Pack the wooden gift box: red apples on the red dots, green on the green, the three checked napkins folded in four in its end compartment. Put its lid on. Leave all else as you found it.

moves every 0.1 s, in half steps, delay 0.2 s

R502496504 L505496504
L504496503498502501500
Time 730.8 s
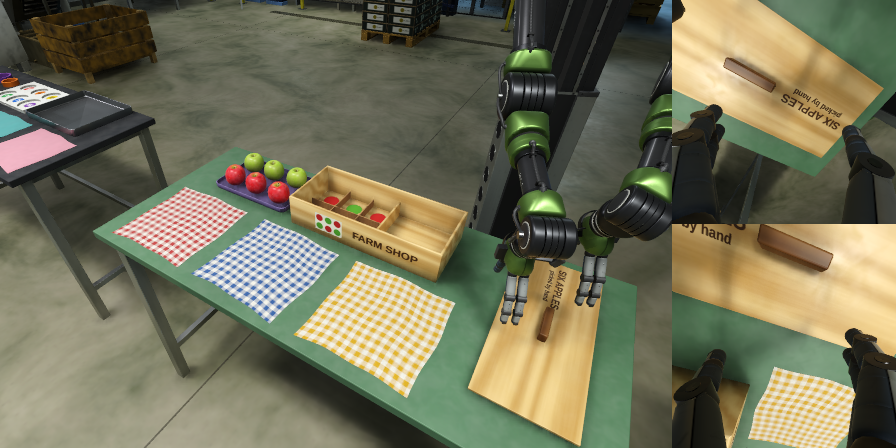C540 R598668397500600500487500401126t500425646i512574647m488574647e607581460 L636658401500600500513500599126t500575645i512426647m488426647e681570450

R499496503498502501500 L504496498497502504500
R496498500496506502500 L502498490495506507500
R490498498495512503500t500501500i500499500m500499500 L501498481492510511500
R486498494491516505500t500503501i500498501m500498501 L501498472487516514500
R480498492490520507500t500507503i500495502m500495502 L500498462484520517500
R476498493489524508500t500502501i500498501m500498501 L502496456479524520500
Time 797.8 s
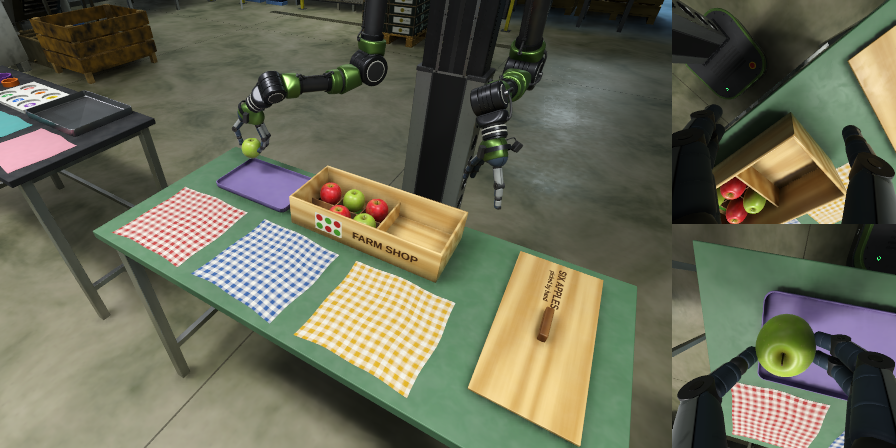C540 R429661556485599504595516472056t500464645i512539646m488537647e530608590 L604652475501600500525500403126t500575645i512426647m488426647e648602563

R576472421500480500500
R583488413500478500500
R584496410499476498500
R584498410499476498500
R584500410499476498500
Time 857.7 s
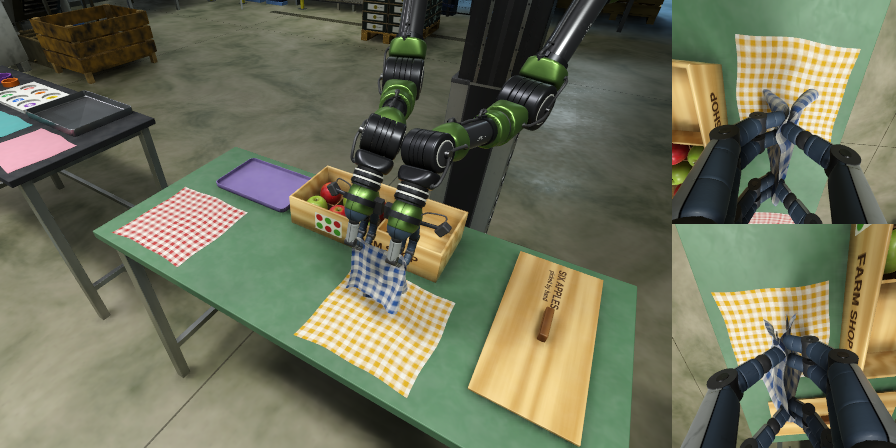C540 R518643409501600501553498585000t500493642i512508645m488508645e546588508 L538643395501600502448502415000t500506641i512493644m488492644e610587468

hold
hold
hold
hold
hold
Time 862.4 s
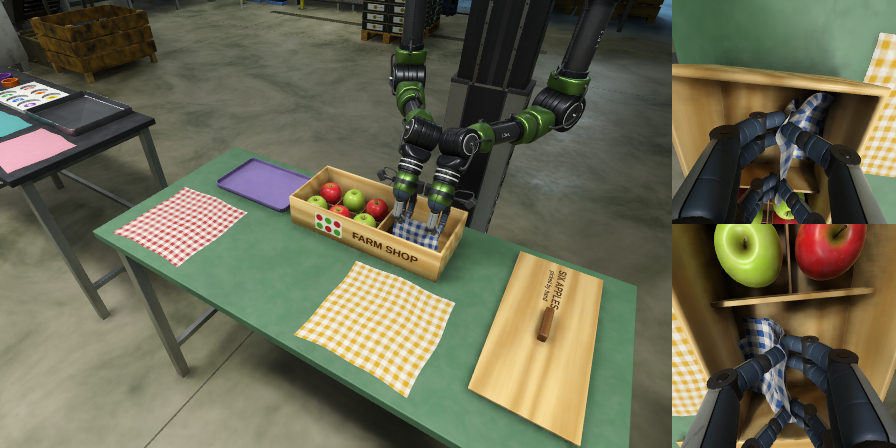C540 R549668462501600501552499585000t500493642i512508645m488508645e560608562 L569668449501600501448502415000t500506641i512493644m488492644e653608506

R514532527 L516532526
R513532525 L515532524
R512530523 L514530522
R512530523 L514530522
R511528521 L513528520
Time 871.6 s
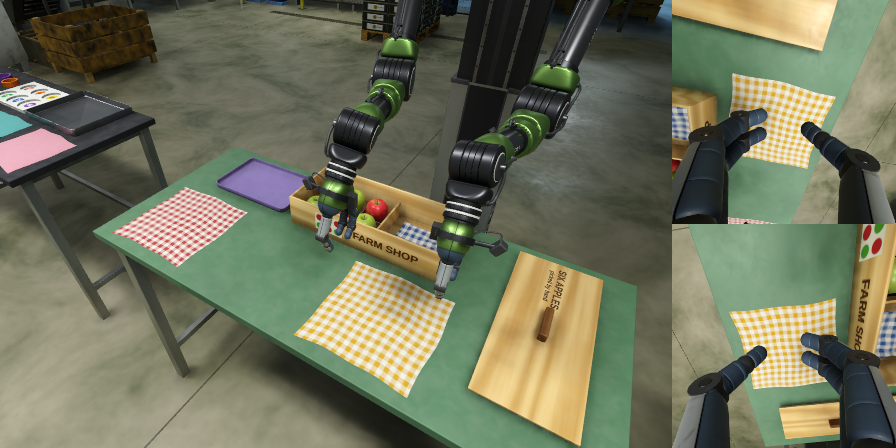C540 R504641410501600502555498583037t500472646i512526647m488527647e541589506 L556641378500600501458501409037t500528646i512473647m488473647e618591462

R502554504e498548496 L502556504e498548496
R500550504e498548496 L502550504e497546495
R500550504e498546496 L501550502e497546495
R501548502e497546495 L501546502e497546495
R501548502e497546495 L501548502e497546495
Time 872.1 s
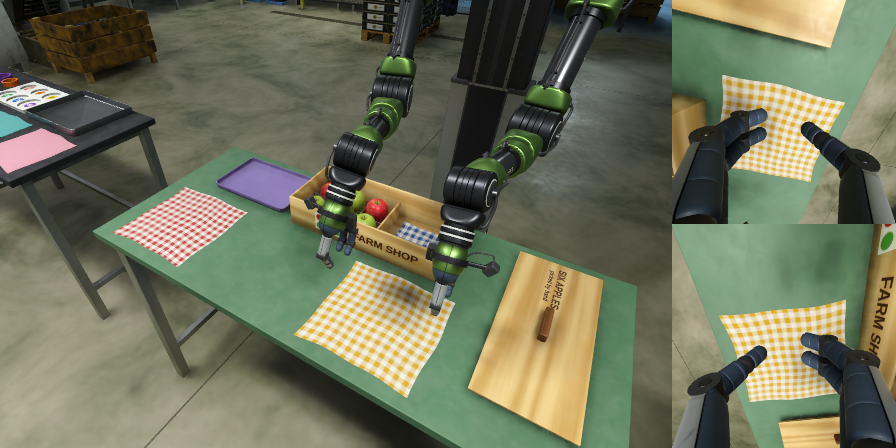C540 R504654410501600502555498583037t500472646i512526647m488527647e541600506 L556654379500600501458501409037t500528646i512473647m488473647e618603462

R501548502e497546495 L501548502e497546495
R501548502e498546496 L501550502e497546495
R501548502e498548496 L501548502e497546495
R501546502e498548496 L501546502e497548495
R502548504e498548496 L501546502e497548495
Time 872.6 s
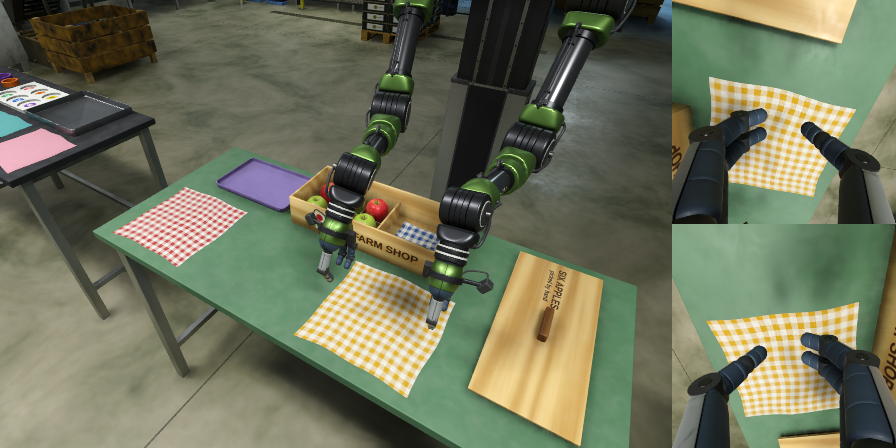C540 R504665410501600502555498583037t500472646i512526647m488527647e541611506 L556665378500600501458501409037t500528646i512473647m488473647e618614462

R502548504e498548496 L502548504e498548496
R501548502e498546496 L502548504e498546496
R501546502e498546496 L502548504e498546496
R501540502e497546495 L501540502e495546496
R501530502e498540496 L501530502e495540496
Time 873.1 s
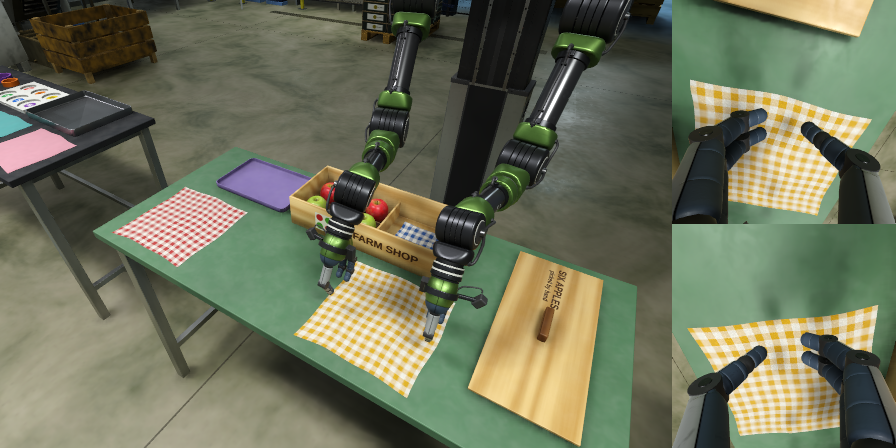C540 R504676410501600502555498583037t500472646i512526647m488527647e541623506 L556676379500600501458501409037t500528646i512473647m488473647e618625462

R501516502e498524496 Le495524496
hold
L501500502
hold
hold
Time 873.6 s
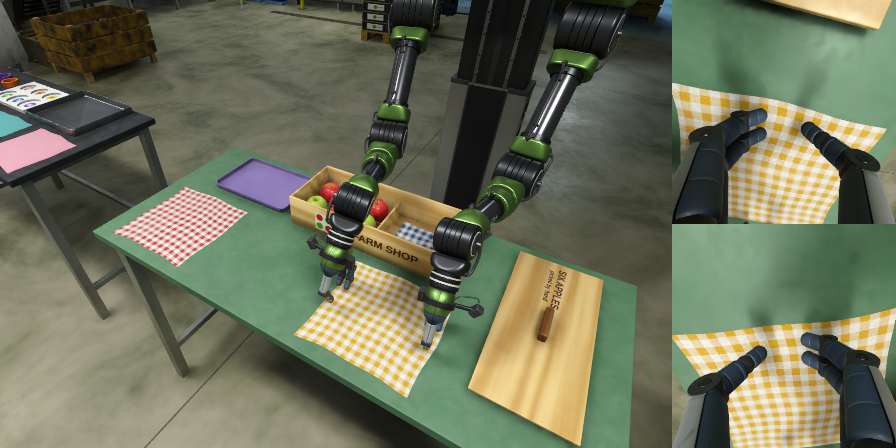C540 R504682410501600502555498583037t500472646i512526647m488527647e541631506 L556682378500600501458501409037t500528646i512473647m488473647e618633462

hold
R499504503 L501504502
R499508503 L502508504
R499514503 L502512504
R501516502 L502514504
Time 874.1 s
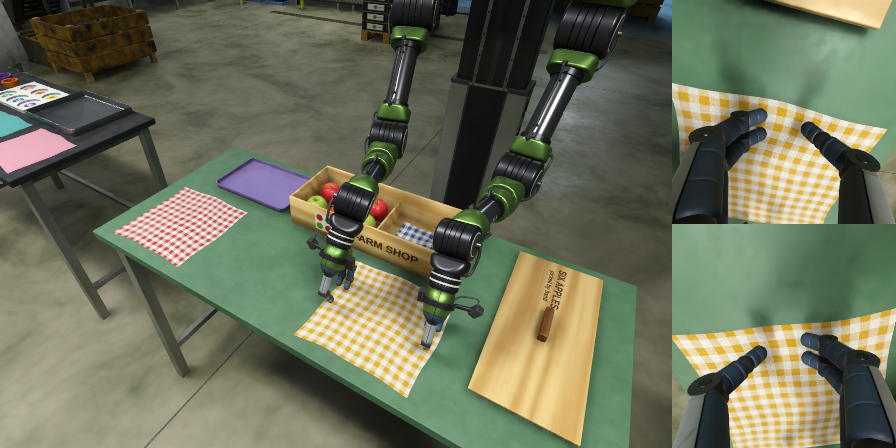C540 R504683410501600502555498583037t500472646i512526647m488527647e541631506 L556683378500600501458501409037t500528646i512473647m488473647e618633462

R501516502 L501516502502498499500
R499516503500498500500 L501516502
R499514503 L499514503
R499512503 L500514504
R502508504
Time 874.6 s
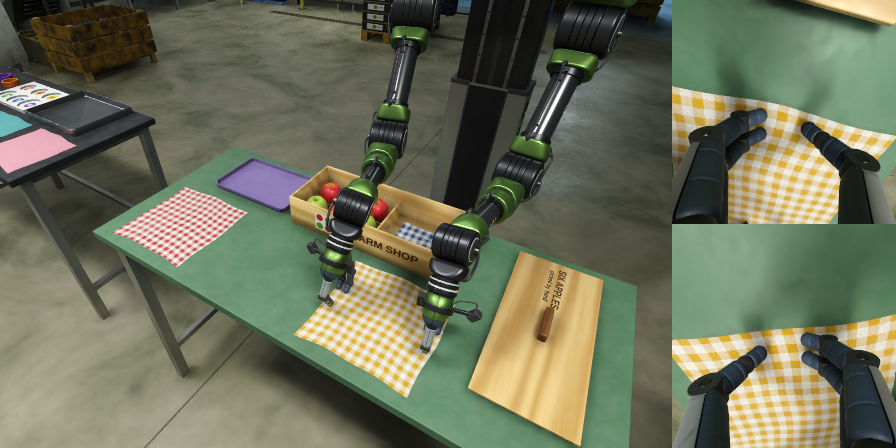C540 R504686410501600502555498584037t500472646i512526647m488527647e541631506 L556686379501600502459502409037t500528646i512473647m488473647e617633461

Rt500499500 Lt500501500
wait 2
Rt500503499i500497499m500497499 Lt500497499i500504499m500503499
Rt500513496i500490497m500489497 Lt500488496i500511497m500510497
Rt500521493i500483495m500483495 Lt500480493i500517495m500516495
Rt500521492i500483495m500483495 Lt500480493i500516495m500516495
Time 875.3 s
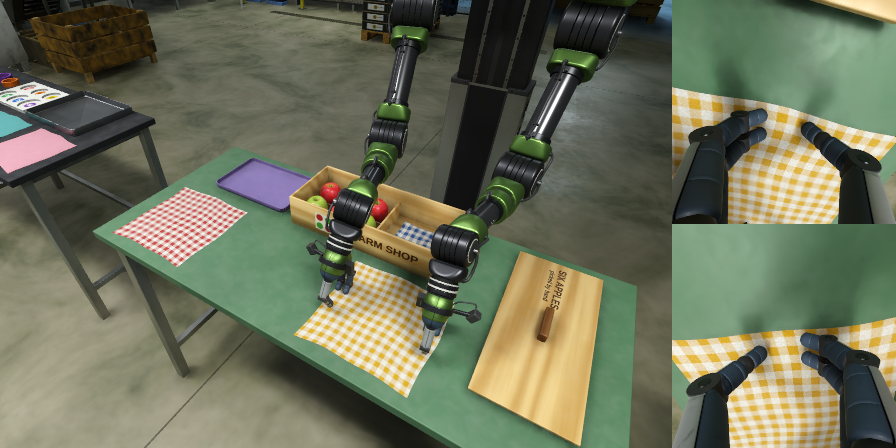C540 R504687410500600501555499584036t500473645i512526646m488526646e541631506 L556687379500600501459501409036t500527645i512474647m488474647e617633461

Rt500511497i500490498m500490498 Lt500489497i500509498m500510498
Rt500502502i500497501m500496501 Lt500512506i500492504m500492504
Rt500496504i500501502m500501502 Lt500516508i500488505
Rt500495504i500502502m500502502 Li500489504
Rt500495503i500502502m500502502 Lt500508503i500492502
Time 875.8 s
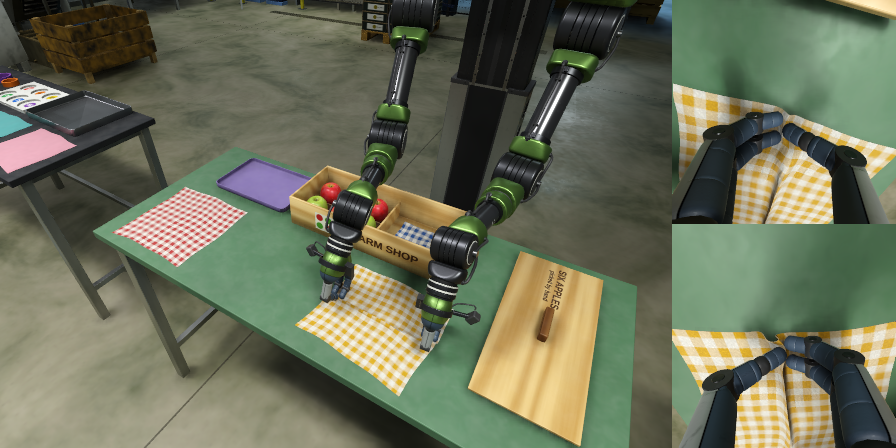C540 R504688410501600502555498584000t500494639i512509642m488509643e541631506 L556688379501600502459502409004t500509640i512489643m488489643e617633462

Ri500502502m500502502 Lt500502502i500500501m500502501
Rt500496502i500503502m500503502 Lt500495499i500506499m500505499
Rt500495502i500505502m500505502 Lt500487495i500512496m500511496
Rt500493502i500506502m500507502 Lt500482492i500516494m500514494
Ri500506502 Lt500490496i500509497m500509497
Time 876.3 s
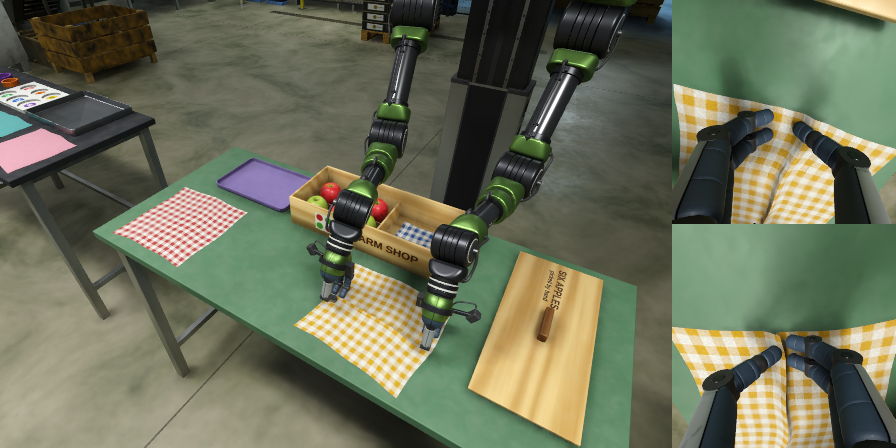C540 R504688410501600501555498584004t500489643i512510645m488510645e541631506 L556687379501600502459502409021t500518645i512480647m488481647e617633462

Rt500494503i500506502m500507502 Lt500499501i500502501m500502501
Rt500499502i500501501m500501501 Lt500503503m500499502
Rt500505499i500496499m500496499
Rt500513494i500488496m500488496 Lt500502502i500499501m500499501
Rt500517492i500486494m500485494 Lt500503502i500498502m500498502
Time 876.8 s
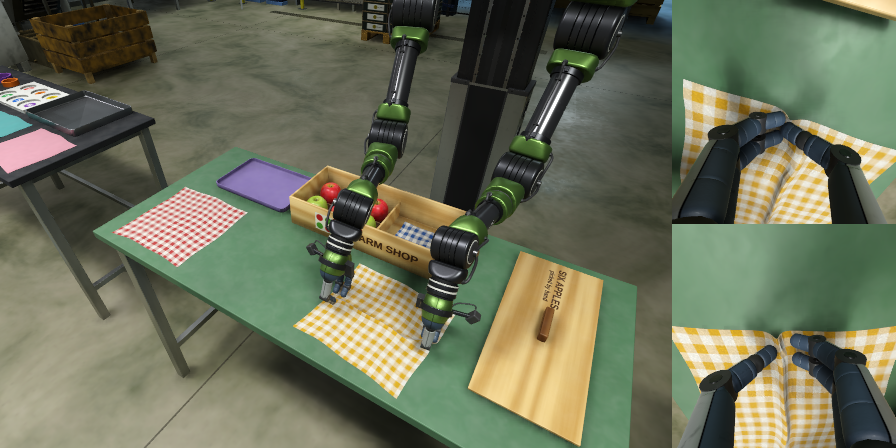C540 R504687410500600501555499584015t500484645i512516646m488516646e541631506 L556688379501600502459502409000t500506641i512493644m488492644e617633462

Rt500510496i500491497m500491497 Li500497502
Rt500502500i500497500m500496500 Lt500503502m500498501
Rt500508497i500493498m500492497 Lt500497499i500502499m500503499
Rt500513493i500488495m500487495 Lt500489495i500509497m500509497
Rt500515492i500487494m500487494 Lt500482490i500515493m500515493
